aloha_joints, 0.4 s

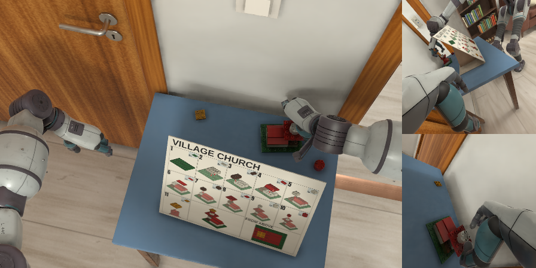R joints 103 64 -79 122 42 -69 49, 712 -270 104, 8 -18 -98, 98 21 4, 24, tips 24 27 133, 25 87 135, 9 56 81. L joints 124 45 -104 63 134 -84 -103, 810 339 95, 0 0 -100, 40 92 0, 50, tips 21 -10 153, 21 -106 155, 9 -54 93. Torso joints 332. Base. Camera 227 138 1449, 37 -8 -93, -28 -96 -2
[2.162, 0.791, -1.821, 1.097, 2.332, -1.465, -1.800, 0.42, 0.021, -0.010, 0.153, 0.021, -0.106, 0.155, 0.009, -0.054, 0.093, 1.799, 1.122, -1.371, 2.134, 0.735, -1.206, 0.858, 0.20, 0.024, 0.027, 0.133, 0.025, 0.087, 0.135, 0.009, 0.056, 0.081, 0.332, 0.000, 0.000, 0.000]

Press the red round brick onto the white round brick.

[2.161, 0.788, -1.820, 1.090, 2.334, -1.467, -1.804, 0.42, 0.021, -0.009, 0.153, 0.022, -0.106, 0.154, 0.009, -0.054, 0.092, 1.851, 1.339, -1.423, 2.156, 1.214, -0.854, 0.237, 0.23, 0.024, 0.025, 0.133, 0.025, 0.091, 0.135, 0.009, 0.054, 0.092, 0.332, 0.000, 0.000, 0.000]
